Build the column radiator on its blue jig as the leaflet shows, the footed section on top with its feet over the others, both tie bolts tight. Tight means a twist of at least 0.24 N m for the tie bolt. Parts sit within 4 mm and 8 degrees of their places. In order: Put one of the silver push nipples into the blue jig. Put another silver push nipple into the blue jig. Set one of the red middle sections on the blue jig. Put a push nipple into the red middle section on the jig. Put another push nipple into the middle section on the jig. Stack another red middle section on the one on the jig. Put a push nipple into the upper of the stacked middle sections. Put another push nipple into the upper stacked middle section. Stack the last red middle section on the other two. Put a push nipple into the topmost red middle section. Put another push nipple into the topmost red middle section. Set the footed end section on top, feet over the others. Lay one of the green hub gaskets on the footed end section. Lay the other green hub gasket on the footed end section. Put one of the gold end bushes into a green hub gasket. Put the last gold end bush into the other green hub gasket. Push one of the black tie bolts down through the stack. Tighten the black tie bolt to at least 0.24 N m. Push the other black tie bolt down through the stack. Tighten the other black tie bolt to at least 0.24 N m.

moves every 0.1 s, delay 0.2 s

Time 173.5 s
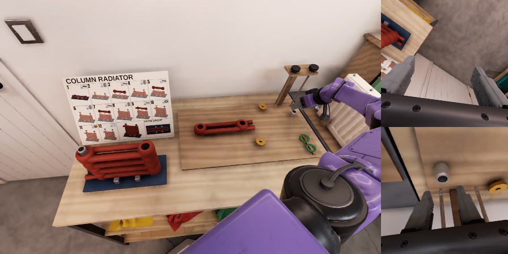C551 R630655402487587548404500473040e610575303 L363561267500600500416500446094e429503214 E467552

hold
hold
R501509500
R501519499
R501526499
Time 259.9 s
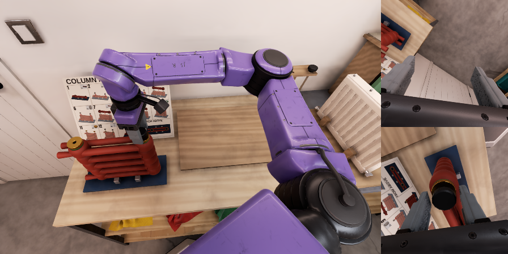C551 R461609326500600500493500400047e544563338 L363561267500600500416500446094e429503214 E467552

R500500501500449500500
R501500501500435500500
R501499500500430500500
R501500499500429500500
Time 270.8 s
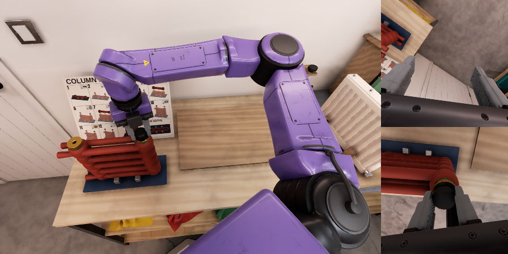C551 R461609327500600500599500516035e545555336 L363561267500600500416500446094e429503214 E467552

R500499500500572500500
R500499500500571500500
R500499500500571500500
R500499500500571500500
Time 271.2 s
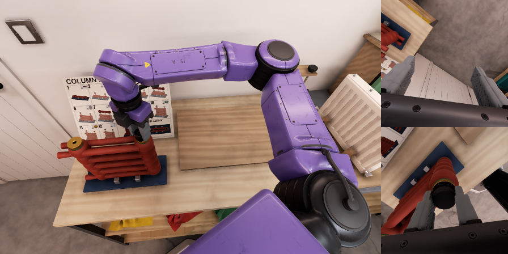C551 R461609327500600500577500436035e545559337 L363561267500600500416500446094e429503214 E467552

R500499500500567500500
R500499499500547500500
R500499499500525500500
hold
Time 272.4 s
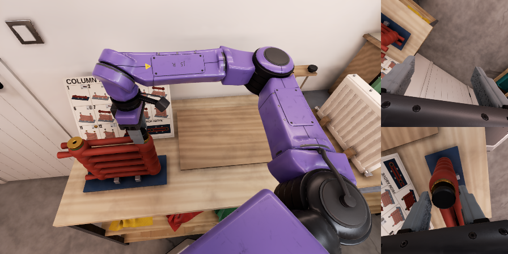C551 R461609326500600500514500401047e544560338 L363561267500600500416500446094e429503215 E467552

R500500500500429500500
R501500500500429500500
R500500500500429500500e499493498
R500499500500429500500
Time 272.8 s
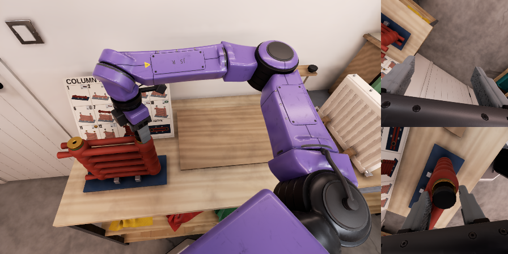C551 R461609327500600500582500443047e544556337 L363561267500600500416500446094e429503214 E467552

R500500500500429500500
R500500500500429500500
R500500500500429500500
R500500500500429500500
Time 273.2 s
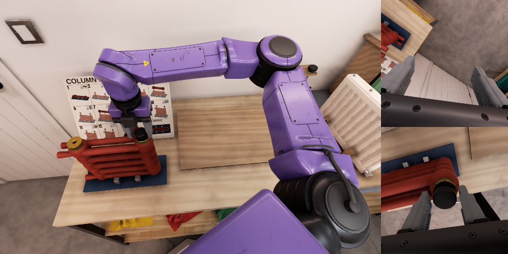C551 R461608327500600500597500524047e545554336 L363561267500600500416500446094e429503214 E467552

R500499500500429500500
R500500500500429500500
R500499500500429500500
R500500500500429500500
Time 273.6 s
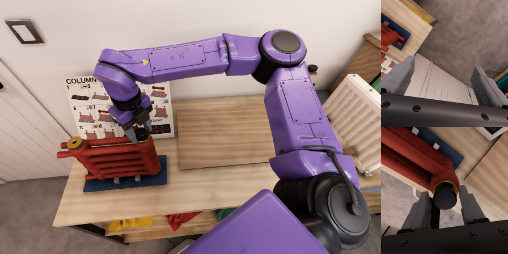C551 R461608327500600500546500589047e545550335 L363561267500600500416500446094e429503215 E467552

R500499500500429500500e501497499
R500500500500429500500
R500500500500429500500
R500500500500429500500
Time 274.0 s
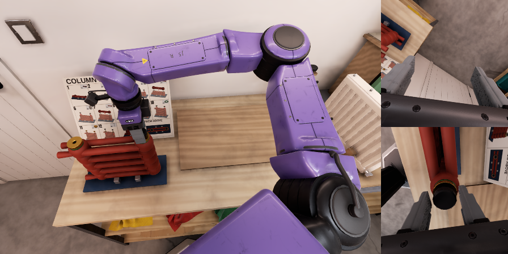C551 R461608327500600500463500593047e545549335 L363561267500600500416500446094e429503215 E467552

R500500499500429500500
R500500499500429500500
R500500500500429500500
R501499500500429499500
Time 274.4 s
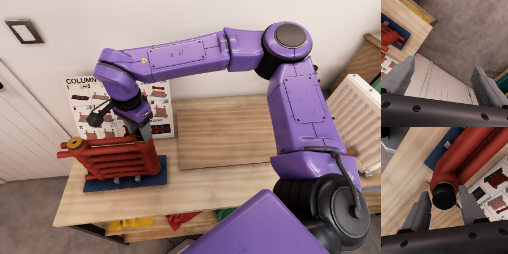C551 R461608327500600500406500534047e545547334 L363561267500600500416500446094e429503214 E467552

R501499501500429499500
R500500500500433500479
R500500500500457500500
R499500500500487500500
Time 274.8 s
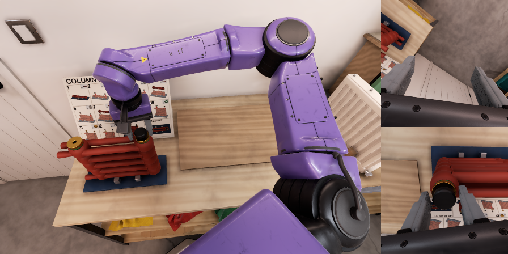C551 R461608327500600500413500451042e545545333 L363561267500600500416500446094e429503214 E467552

R499500500500524500500
R499500500500550500500
R499500500500565500500e501507503
R499500500500570500500
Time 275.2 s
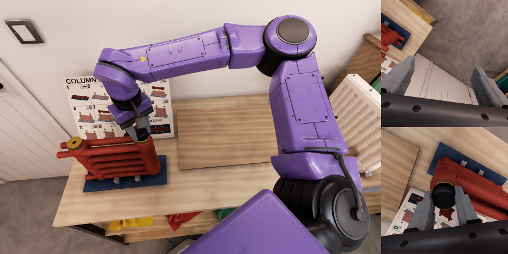C551 R461608327500600500418500442035e544545333 L363561267500600500416500446094e429503214 E467552

R500500500500571500500
R500500500500571500500
R500500500500571500500
R500500500500571500500
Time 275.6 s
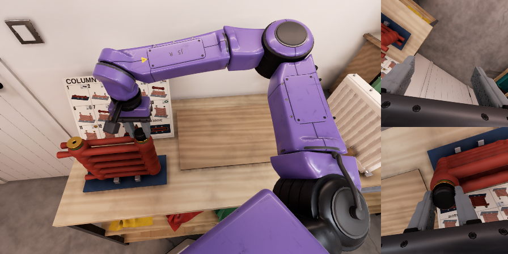C551 R461608327500600500402500521035e545547334 L363561267500600500416500446094e429503214 E467552

R500500500500571500500
R500500500500571500500
R500500500500572500500e500508503
R500500499500572500500
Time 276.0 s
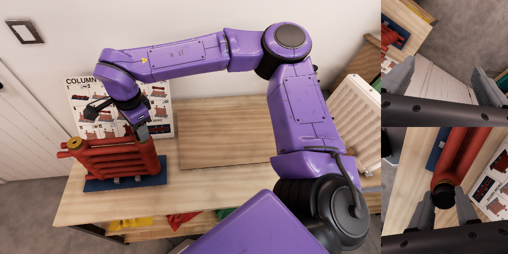C551 R461608327500600500451500587035e545548334 L363561267500600500416500446094e429503214 E467552

R500500499500571500500
R500500499500571500500
R500500499500571500500
R500500499500571500500
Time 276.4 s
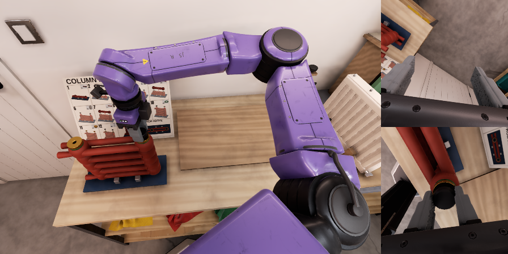C551 R461609327500600500534500594035e545551335 L363561267500600500416500446094e429503214 E467552

R500500499500571500500
R500499499500571500500e499511503
R500499499500571500500
R500499499500571500500
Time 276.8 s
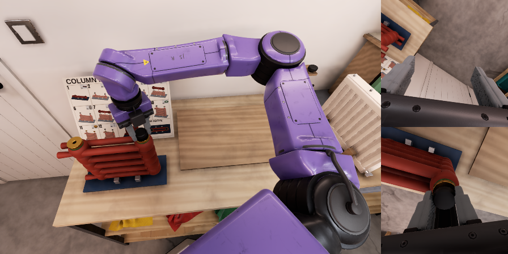C551 R461609327500600500593500536035e545554336 L363561267500600500416500446094e429503214 E467552

R500499499500571500500
R500499499500572500500
R499499499500572500500
R499499499500572500500
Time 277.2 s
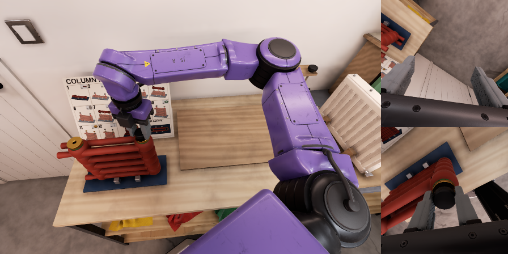C551 R461609327500600500589500454035e545557337 L363561267500600500416500446094e429503214 E467552

R499499499500571500500
R499499499500567500500
R499499499500547500500
R499499499500525500500
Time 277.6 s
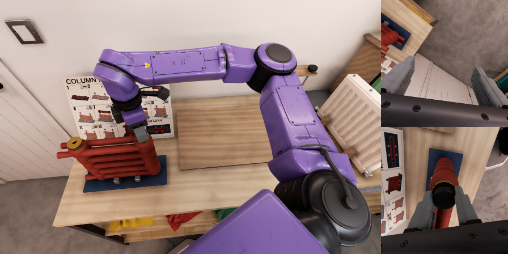C551 R461609327500600500523500403035e544561337 L363561267500600500416500446094e429503214 E467552

hold
hold
hold
R499499499500495500514
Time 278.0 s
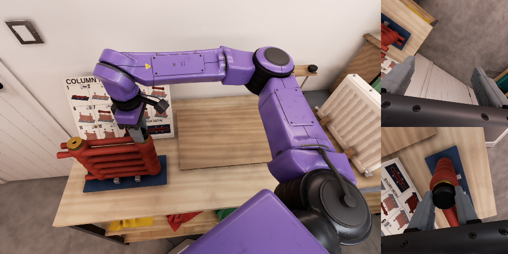C551 R461609327500600500492500400035e544562338 L363561267500600500416500446094e429503214 E467552

R499499499500487500512
R500500500500468500500
R500500500500449500500
R501500501500436500500
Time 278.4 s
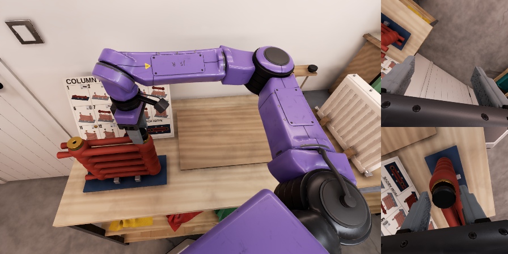C551 R461609326501600500500500400047e544561338 L363561267500600500416500446094e429503215 E467552

R501500500500431500500
R500500500500430500500
R500499500500430500500e500492498
R500500500500430500500
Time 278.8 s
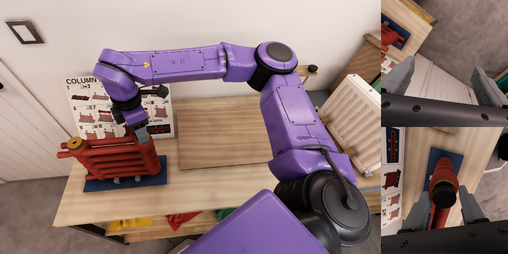C551 R461609327500600500567500426047e544557337 L363561267500600500416500446094e429503214 E467552

R500500500500430500500
R500500500500430500500
R500499500500430500500
R500499500500430500500
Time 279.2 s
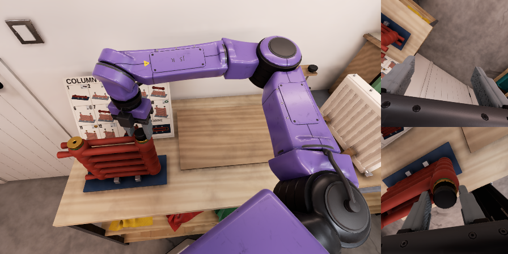C551 R461609327500600500600500501047e545554336 L363561267500600500416500446094e429503215 E467552

R500500500500430500500
R500500499500430500500
R500500500500430500500
R500500500500430500500
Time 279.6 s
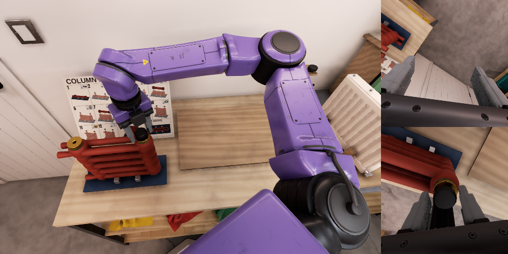C551 R461609327500600500566500575047e545551335 L363561267500600500416500446094e429503215 E467552

R500500500500430500500e501497499
R500499500500430500500
R500500500500430500500
R500500500500430500500
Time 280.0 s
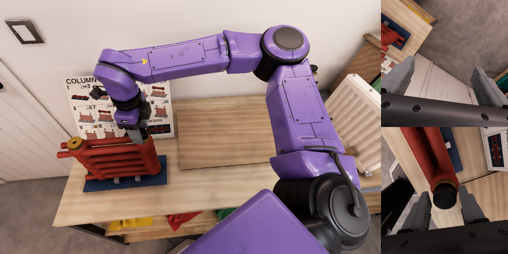C551 R461608327500600500488500599047e545549335 L363561267500600500416500446094e429503215 E467552

R500500500500430500500
R500499499500430500500
R500500500500430500500
R500500500500430499500
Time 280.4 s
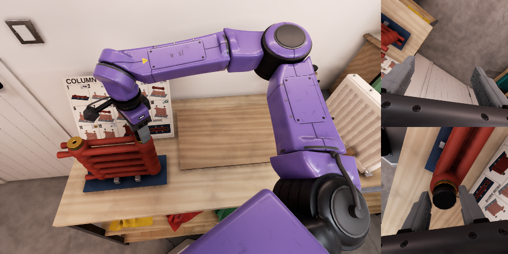C551 R461608327500600500418500558047e545547334 L363561267500600500416500446094e429503214 E467552

R501500500500435499479
R500500500500458500500
R500500500500487500500
R500500500500523500500
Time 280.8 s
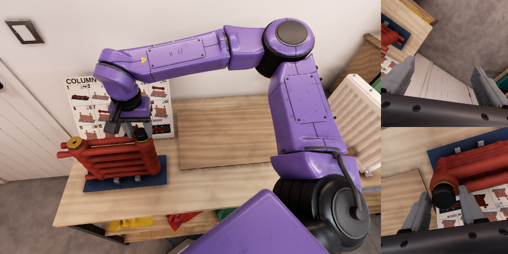C551 R461608327500600500402500481035e545545333 L363561267500600500416500446094e429503214 E467552

R499500500500549500500
R500500500500564500500e501507503
R500500500500569500500
R500500500500570500500
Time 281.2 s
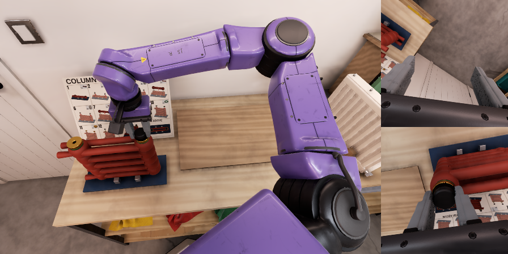C551 R461608327500600500400500508035e544546334 L363561267500600500416500446094e429503215 E467552

R500500500500570501500
R500499500500570501500
R500499500500570501500
R500499500500571500500
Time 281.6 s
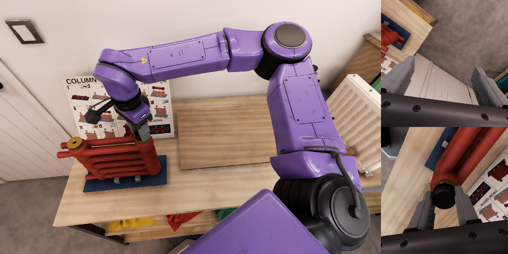C551 R461609327500600500438500579035e545548334 L363561267500600500416500446094e429503214 E467552

R500499499500571500500
R500499499500570500500e499509503
R500499499500570500500
R500499499500570500500
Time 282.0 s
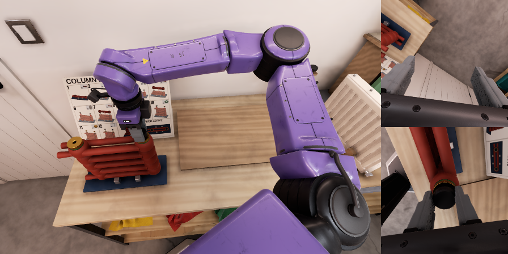C551 R461609327500600500518500598035e545550335 L363561267500600500416500446094e429503214 E467552

R500499499500570500500
R500499499500570500500
R500499499500570500500
R500499499500570500500
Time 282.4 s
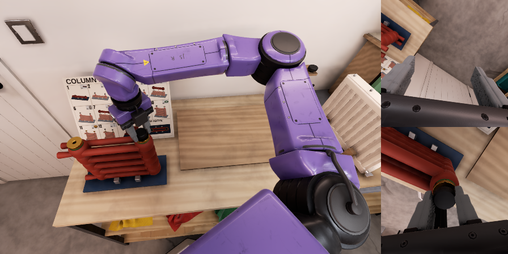C551 R461609327500600500585500553035e545553336 L363561267500600500416500446094e429503214 E467552

R500499499500570500500
R500499499500570500500
R500499499500571500500
R499499499500571500500e498514503
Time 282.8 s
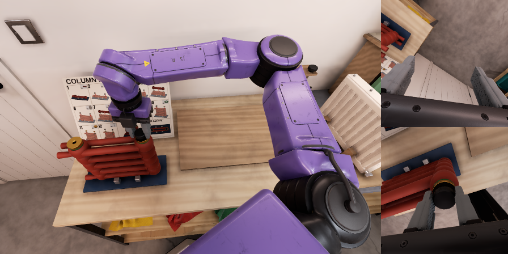C551 R461609327500600500596500472035e545556336 L363561267500600500416500446094e429503214 E467552

R500499499500569500500
R500500500500486500500
hold
hold
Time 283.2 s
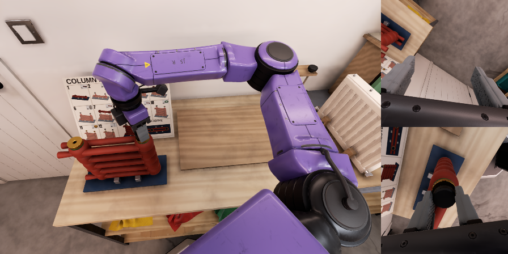C551 R461608326500600500546500411035e544559337 L363561267500600500416500446094e429503214 E467552

hold
hold
R501500500500507500500
R501500500500515500500
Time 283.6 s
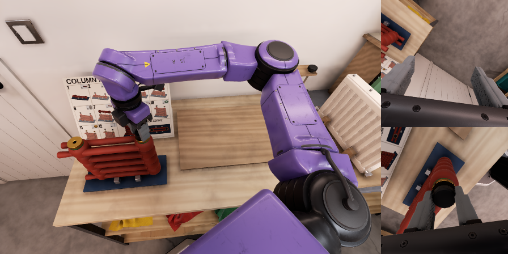C551 R461608327500600500578500437035e544558337 L363561267500600500416500446094e429503215 E467552

R501500500500521500500
R501500500500522500500
R501500500500516500500
hold
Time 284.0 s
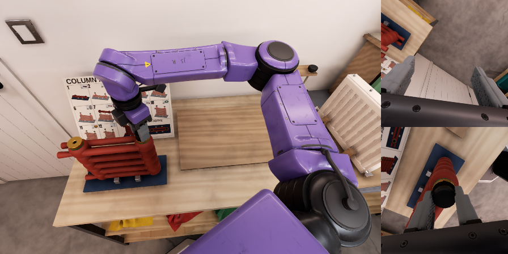C551 R462608327500600500567500426035e545558337 L364561267500600500416500446094e429503214 E467552

hold
hold
R500500499500506500500
R500500499500510500500
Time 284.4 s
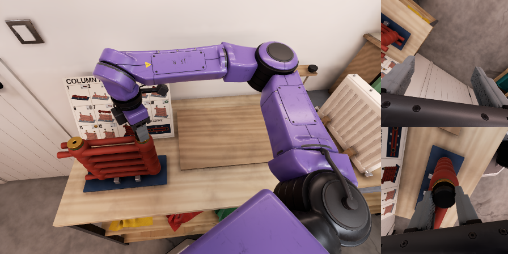C551 R462608327500600500559500419035e545559337 L363561267500600500416500446094e429503214 E467552

R500500499500514500500
R500500500500514500500
hold
R501500500500506500500
